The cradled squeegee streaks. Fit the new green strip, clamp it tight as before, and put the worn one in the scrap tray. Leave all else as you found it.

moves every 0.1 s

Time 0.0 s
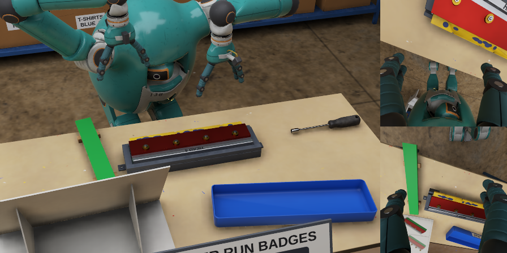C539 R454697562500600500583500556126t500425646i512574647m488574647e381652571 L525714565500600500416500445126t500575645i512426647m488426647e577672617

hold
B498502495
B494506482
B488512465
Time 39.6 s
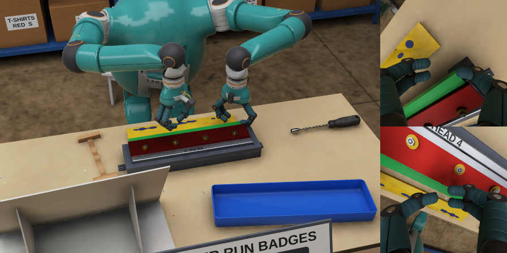C539 R492731538500600500436500423014t500483629i512514630m488514630e423688563 L538746559500600500586500449038t500527629i512472631m488472631e589690613

R498501483499452500500i500501500m500501500 L496499493
R498502483499453500500 L496500494t500497499
R498502485499455500500 L498500495
R498502487500457500500e504499501 L500499496
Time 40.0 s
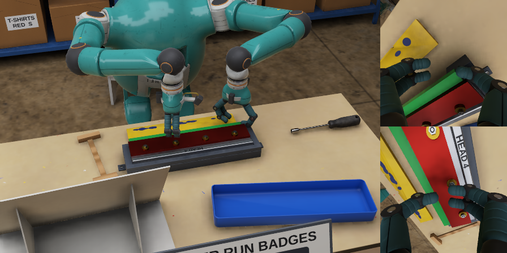C539 R492731531500600500500500400014t500483630i512515630m488515630e425690562 L538745558501600500586499448038t500527629i512472631m488472631e589690613

R498502488500460500500 L503499499t500498499
R499501489499464500500 L506497501500502500500
R499501491499469500500 L506490502
R500500493499474500500 L504482502500499500500t500496500i500504500m500504500
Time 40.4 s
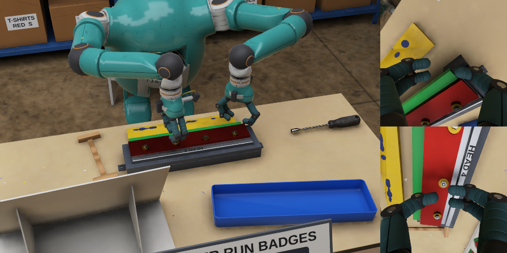C539 R491732527500600500549500413014t500483630i512515630m488515630e427690563 L540742558500600500585499447036t500526628i512472631m488472631e590689614

R500501495500480500500 L502477502500492500500t500490501i500512500m500512500
R499501496500486500500 L500476498500484500500t500491501i500512500m500512500
R499500497500493500500 L497478483500475500500t500500499i500502499m500502499
L494481467500469500500t500504500i500503500m500503500
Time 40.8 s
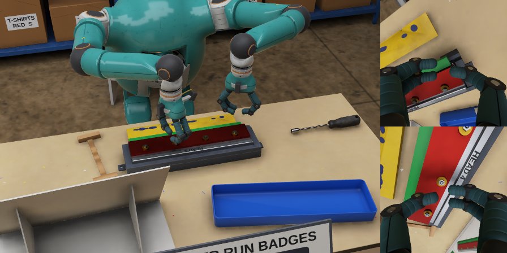C539 R491732525500600500564500423014t500483630i512515630m488515630e428690563 L540732553500600500597500474021t500519629i512481630m488481630e587684613

L493490458500466500500t500501500i500503500m500503500
L493499457500468500500t500498501
L494503465500477500500i500501500m500501500
L496503476499487500500t500494497i500505497m500505497
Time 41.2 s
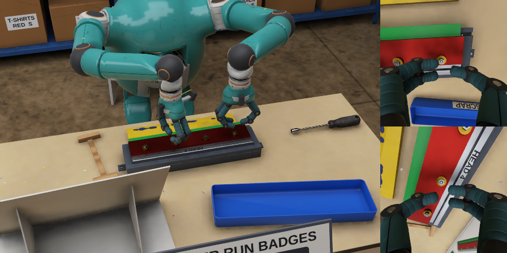C539 R491732525500600500564500423014t500483630i512515630m488515630e428690563 L537731537500600501599500514017t500518630i512485631m488484631e573684602

L498502488499494500500t500497500i500501500m500501500
L500501496t500497499i500503499m500503499
Lt500501501i500498501m500498501
Lt500501501
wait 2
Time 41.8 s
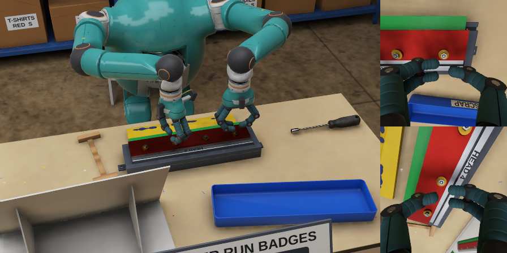C539 R491732525500600500564500423014t500483630i512515630m488515630e428690563 L537732535500600500598500518013t500516629i512486630m488485630e571685601

R500500501
hold
hold
hold
R501506503 L499506507
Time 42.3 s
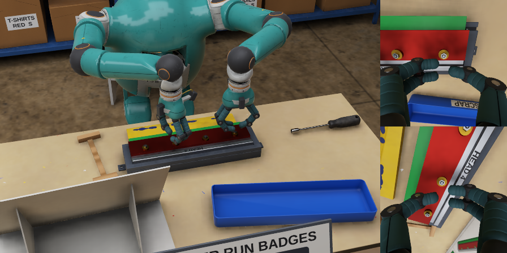C539 R491732525500600500564500423014t500483630i512515630m488515630e428690563 L537732535500600500598500517014t500516629i512485630m488485630e571685601

R501511505 L497512512
R502513504499501500500 L498514511
R502512501t500505500i500496500m500496500 L499512506t500495500i500504500m500504500
R501510500i500495500m500495500 L500509503500500499500
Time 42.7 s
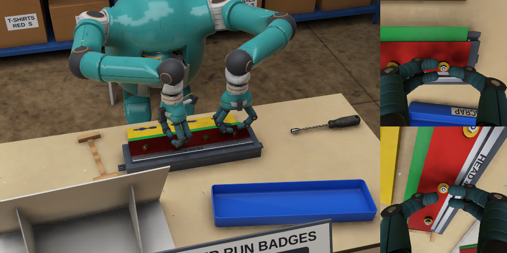C539 R492736527500600499563500422014t500484630i512515630m488515630e427693562 L536737539500600500598500517014t500516630i512485630m488485630e575687603

R500506500t500505500i500495500m500495500 L500506500t500495500i500505500m500505500
Rt500504500i500495500m500495500 L499503500500501500500t500496500i500505500m500505500
R500501500500501499500t500504500i500495500m500495500 L500501500500502501500t500497500i500505500m500505500
R500500501500502499500t500499499i500500499m500495500 L500500500500503500500t500501500i500505500m500499500
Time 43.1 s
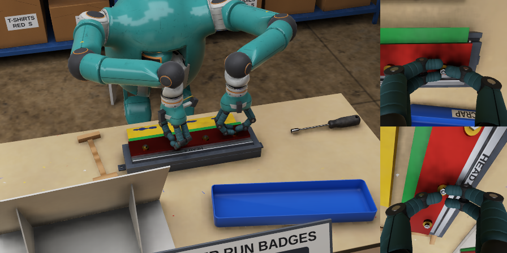C539 R492738527500600499562499422003t500489631i512510632m488508631e426694562 L536739539500600500599500516003t500511630i512492630m488490631e575687603

R500501501501505500500t500502497i500497498m500499499 L500500500500504500500t500500499i500499500m500501499
R500501501501514500500t500507495i500493496m500496497 L500500500500514500500t500495496i500502498m500505497
R499500501500526500500t500512493i500489494m500493495 L501500500500526500500t500497498i500500499m500503499
R499500502500538500500t500513491i500488493m500492495 L502500500500539500500t500497498i500501499m500504498
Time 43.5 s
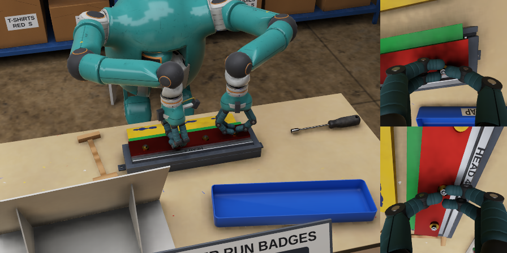C539 R491738527501600500544499410000t500490629i512511631m488503628e426694562 L536739539500600500600500494002t500511629i512494629m488490631e576688603

R499500502501547500500t500513491i500486492 L502500499501548500500t500496498i500501500
R500500502501551500500t500513491i500485492m500496498 L502500498501551500500t500495497m500505498e499500500
R500500502501552500500 L502500498500552500500i500502499
R500500502501552500500t500514491i500484492 L502500498500552500500t500494497m500506497
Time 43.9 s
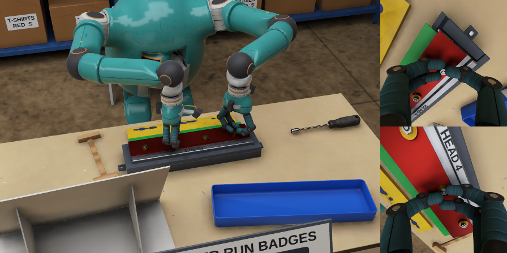C539 R492738528501600499472500404000t500491630i512511632m488500627e425693562 L537739539500600500569500428001t500511630i512495629m488490631e576689603

R501500502501552500500 L501500498500552500500t500494496i500502499m500507497
R501501502501552500500e501494500 L501500498500552500500t500493496i500502499
R501501501501552500500 L500501497501553500500
R501501501501552500500t500514490i500483491m500495498 L500501497501552500500t500492495i500502499m500509496
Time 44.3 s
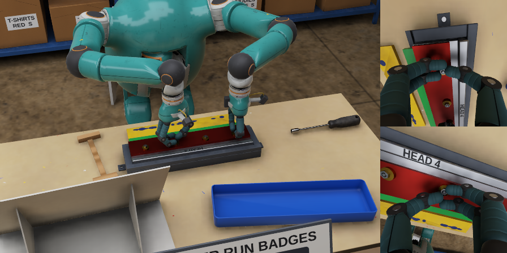C539 R492738529500600499412500452000t500491630i512511632m488500627e425691562 L538739538500600500497500400000t500510630i512497628m488489631e575690602

R501501501501552500500 L499501498500552500500
R502501501501552500500 L499501498500553500500t500491494i500502499m500510495
R502501501501552500500 L498501498500552500500
R502501500501552500500 L498500499500552500500t500490494i500502499m500511494
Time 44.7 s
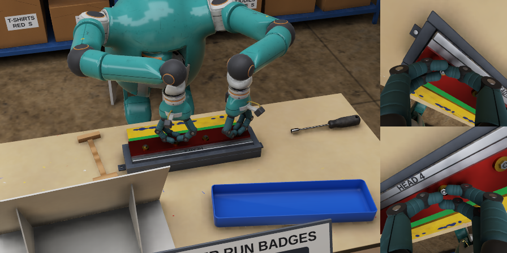C539 R493738529500600499404501528000t500490631i512511632m488499628e426691562 L537739537500600500427500431000t500510630i512498627m488489631e574692601

R502501500501552500500 L498500499500552500500
R501501500501552500500 L498501499500552500500t500489493i500503499m500512494
R501501499501551500500 L498501500500552500500m500513493
R501501499501551500500 L498501500500552500500t500488492m500514493
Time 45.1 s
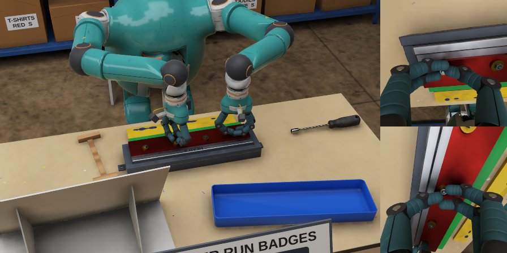C539 R494738528500600499452501588000t500490631i512511632m488499628e428690563 L536739536500600500400500503000t500510630i512500627m488489631e573693600

R501501499501552500500 L498501501500553500500i500503498m500514492
R500501499501552500500 L498501501500553500500t500487491m500515492
R500501499501552499500 L498501501501552500500
R500501499501552499500 L499501501501552500500t500486490i500504497m500516491e501497501
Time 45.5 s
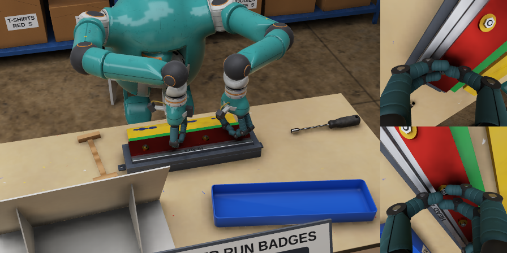C539 R494738527500600499518501598000t500490631i512511633m488499628e428689563 L535739537500600500425500567000t500510630i512500627m488489631e573694600

R499501499501552500500e501494501 L499500502500552500500
R499501499501551500500 L500500502500552500500
R499501499501550500500 L500500502501551501500
R499501500501543500500 L500501501501543501500
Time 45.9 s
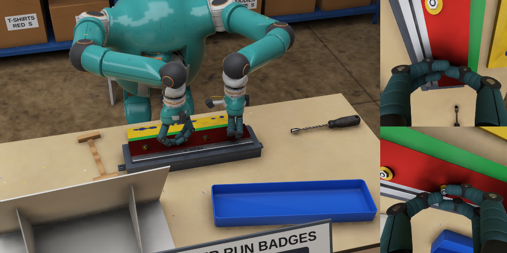C539 R493738526500600500587500549000t500491631i512511633m488499628e428687563 L535739538501600500504500600000t500510630i512500627m488489632e574693600

R499501500500533500500t500511492i500487493m500497498 L500501501500533500500t500489493i500503498m500512493
R500501500500519500500t500504498i500495498m500499499 L500500500500520500500t500496498i500501499m500504498
R501501500500508500500t500499500i500501500m500501500 L500500499500508500500t500501500i500499500m500499500
Rt500498500i500502500m500502500 L500500499t500502500i500498500m500498500
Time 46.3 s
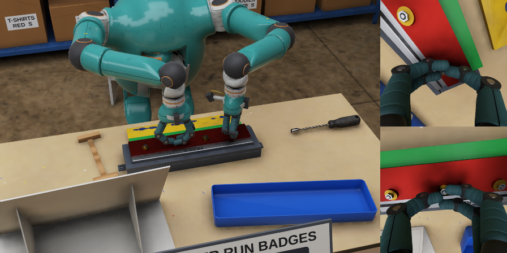C539 R493738526500600500598500519000t500490631i512511633m488499628e428686563 L535739539500600500535500594000t500510630i512500627m488489632e574694600

R501499500t500496500i500504500m500504500 L500499499t500504500i500496500m500496500
R500494500t500495500i500505500m500505500 L500494500t500505500i500495500m500495500
R500490500500498500500t500495499i500505499m500512501 L500490500500498500500t500505499i500489502
R498492500500487500500i500502498m500511502 L499492500500488500500t500503499i500490503m500499499
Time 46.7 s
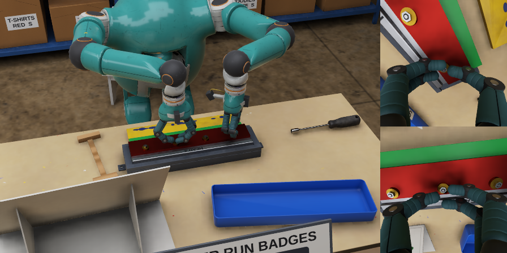C539 R493736526500600499598500519009t500485631i512515632m488506628e428685564 L535736538501600500535500594009t500515630i512494627m488485632e574693600

R497496499500474500500t500499499m500509502 L497496499500475500500i500492502
R495498498500461500500i500499499m500505502 L496498498500461500500i500495502
R495498498499451500500 L496498498500451500500
R494498499499447500500 L495498498499448500500
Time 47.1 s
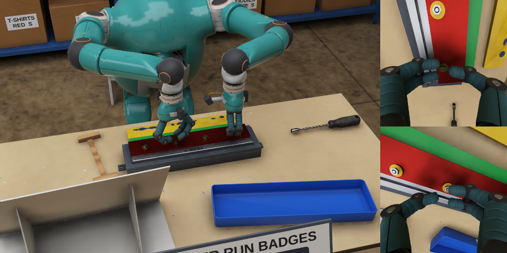C539 R491735526500600500573500568014t500484630i512515631m488514630e427686563 L533735538500600500481500598014t500517629i512486630m488485631e572692600

R494497499499446500500 L494497498499447500500
R493497498499446500500 L494497498500446500500
R492497498499446500500 L494497498500446500500
R491496498499446500500 L493496497499446500500t500499500
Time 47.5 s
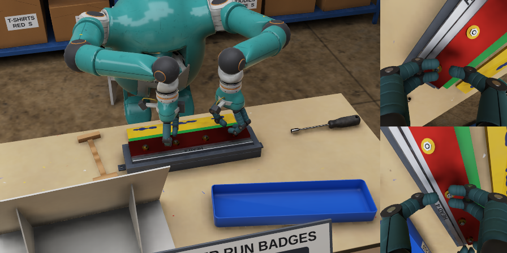C539 R488733525500600499501500600014t500484630i512515631m488515631e424687563 L531734537500600500416500554014t500517629i512485630m488485631e570691599

R491495498499446500500 L492496496499447500500
R490496498499446501500 L491496496500447500500
R489497497499446501500 L491496496500446500500e490493497
R488497497500446500500 L490497496499446500500e491492498
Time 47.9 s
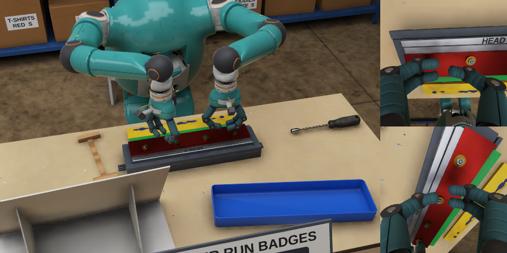C539 R484731524500600499427500569014t500484630i512515631m488515631e421688563 L527732535500600500403500476014t500516629i512485630m488485631e566688597

R487497497500446500500 L490497496499447500500
R487498497499446500500 L490499496500447500500
R487498497499446500500e489497501 L489497495500446500500
R488500497499446500500e491499500 L490499496500446500500
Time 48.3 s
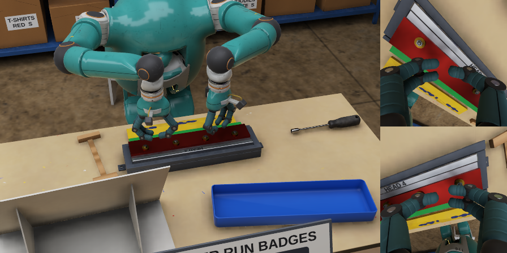C539 R478730523500600500400500495014t500484630i512515631m488515631e416688563 L522731533500600500450500413014t500516629i512485630m488485631e561686596

R489500497499446500500 L491501496499447500500
R489502498499446500500 L492502496499447500500
R491501498499446500500 L492500497500446500500
R492501498499446500500 L493501498500446500500
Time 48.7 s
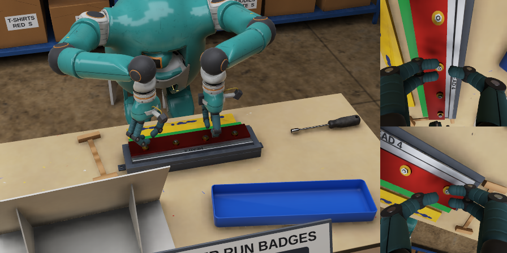C539 R474731522501600500428500430014t500484630i512515631m488515631e412690563 L519731532500600500518500402014t500516629i512485630m488485631e557685595

R492501498499446501500 L494501497500447500500
R493501498499445501500 L494501497500446500500
R494501499500446500500 L494501498500446500500
R494501499500446500500 L496501498499447500500
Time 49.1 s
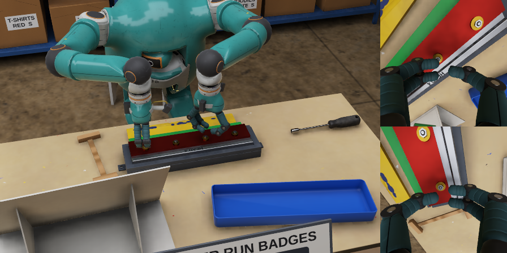C539 R471731521500600499502499400014t500484630i512515631m488515631e410691563 L516732531500600500584500446014t500516629i512485630m488485631e554685594

R495500499499449500500 L496500498499450500500
R497500499499463500500 L497500499500463500500
R497500499500479500500 L497500499500479500500
R498500499500491500500 L499501500500491500500
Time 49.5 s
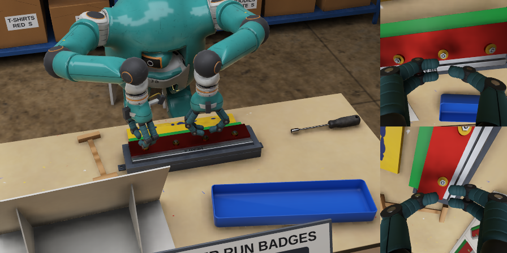C539 R469731521500600500563500422014t500484630i512515631m488515631e409692563 L514732530500600500600500508014t500516629i512485630m488485631e552684594

L500500500
hold
hold
R503507502500500501500 L499507507
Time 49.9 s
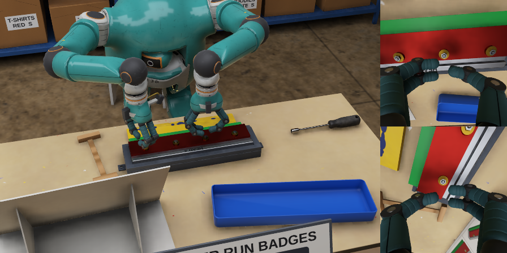C539 R469731521500600500565499424014t500484630i512515631m488515631e409692563 L514732530500600500599500511014t500516629i512485630m488485631e552684594

R505514504e501503498 L499513513
R504515503e498503500 L500515511
R501512501t500505500i500496500m500496500 L499512506t500496500i500504500m500504500
R500509500t500506500i500495500m500495500 L499509502t500495500i500505500m500505500
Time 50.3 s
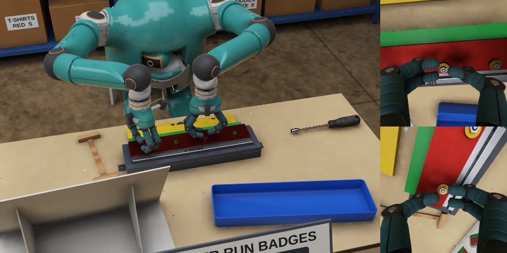C539 R470737522500600500565500424013t500485630i512515631m488514631e409694562 L514737534500600500599500510012t500515629i512486630m488486631e558686595

R500506500i500495500m500495500 L500506500i500505500m500505500
R500503500t500504500i500495500m500495500 Lt500496500i500505500m500505500
R500501500500501500500t500498500i500495500m500495500 L500501500500502500500t500502500i500505500m500505500
R500501500500502500500i500499500m500495500 L500500500500503500500t500502500i500505500m500500499
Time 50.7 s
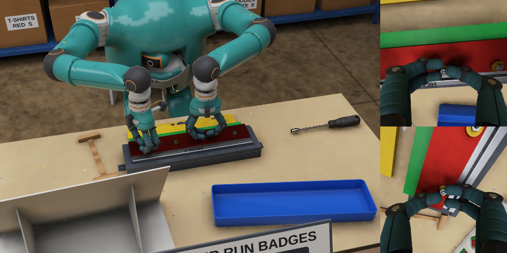C539 R470738522500600499564500423003t500489630i512510632m488508631e408694562 L514739534500600500600500509003t500512630i512492631m488490631e558687595

R500501500501505500500t500502498i500497498m500499499 L500501500500505500500t500498498i500501499m500503498
R499501501501516500500t500509495i500493495m500496496 L502500500500515500500t500492496i500503497m500506496
R499500502500528500500t500512493i500490494m500494495 L502500500501527500500t500492496i500503497
R499500502500541500500 L502500500501541500500t500494497i500502499m500506497
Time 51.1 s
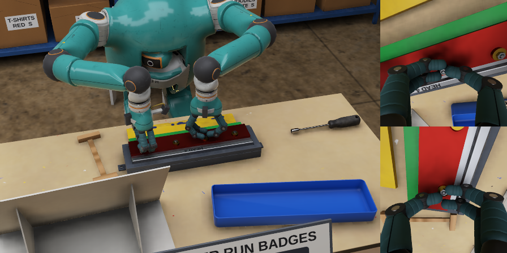C539 R470739522500600500537500407000t500490629i512511631m488502627e408694562 L515739534500600500598500478001t500511629i512496628m488490631e558687594

R499500502500551500500t500512493i500487493m500495498 L502500499500551500500m500508496
R500500503500556500500t500512492i500486492 L502500499500555500500t500493495i500502499m500509495
R500500503501557500500t500513491i500485491m500496498 L502500498500555500500t500491495i500503499m500510495
R501500502501556500500t500513491i500484491m500496498 L501500498500556500500t500490494i500504498m500511494
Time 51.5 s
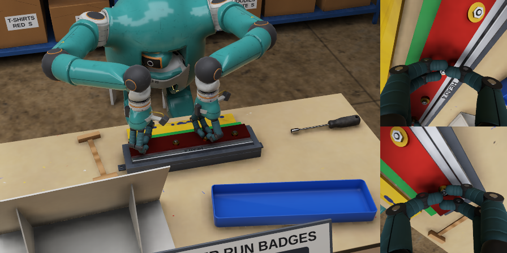C539 R470739523500600500466500406000t500490630i512511632m488500627e407694562 L515739534500600500560500420000t500511629i512498628m488490631e559689594

R501500502501556500500t500514491 L501500498500556500500t500489493i500504498m500513493
R502500502500556500500 L500501498501555500500t500488492i500503498m500514492e497499500
R502500502501557500500e500496500 L500500497501556500500t500488491
R502501501501557500500 L499500498500556500500t500486491i500504498m500516491
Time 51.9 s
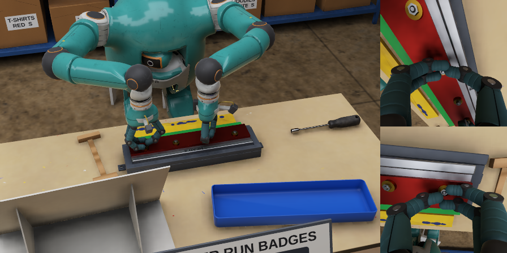C539 R471738524500600500407500463000t500491630i512511632m488500627e408693563 L516739532500600501479501402000t500510629i512500627m488489631e557689594

R502501501501556500500 L499500498500556500500
R502501501500556500500 L499501498500556500500
R502501500501557500500 L498501498500555500500
R502501500501557500500e503494501 L498501499500555500500
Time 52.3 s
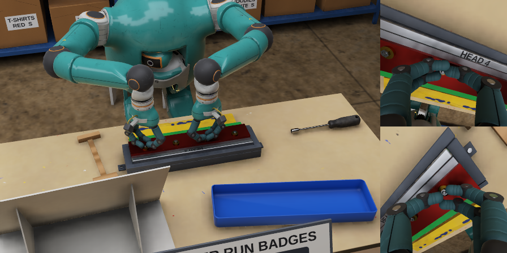C539 R472738523500600500417500555000t500491630i512511632m488500627e409692563 L515739531500600500409500459000t500510630i512501627m488489632e556690593

R502501500501556500500 L498501499500556500500
R502501500501556500500 L498501500500556500500
R502501499501556500500 L498501500500556501500
R501501499501557500500 L498501500500556501500
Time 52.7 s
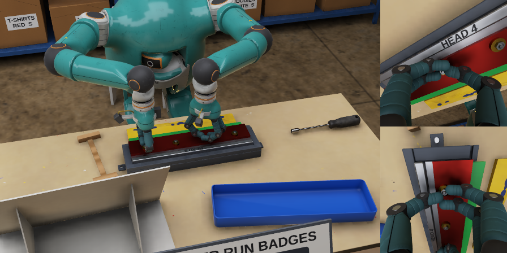C539 R472738522500600500487500599000t500491630i512511632m488500627e410690563 L513739532500600500409500541000t500510630i512501627m488489632e556692593

R501501498501556500500 L498501500500555500500
R501501498501556500500 L498501501500555500500
R500501499500556500500i500483490m500496497 L498501501500556500500
R500501499500557500500 L499501501500556500500
